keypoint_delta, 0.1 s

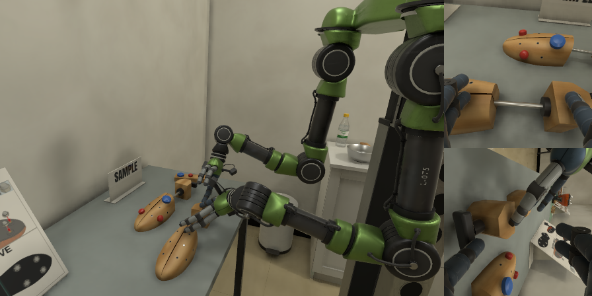R -40 444 856, -28 41 -87, -4 -91 -41, 85, tips 0 -50 146, 12 53 146, -12 53 147. L -58 466 742, -79 56 24, 30 1 95, 116, tips 0 67 146, 12 -67 147, -12 -66 147. Base. Camera 543, 2 32 95, 100 -5 0

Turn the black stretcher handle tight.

R495524501500504503499496499t500496500i500500500m500500500 L500507501497504484506504512t500496501i500500500m500508501 B500500500
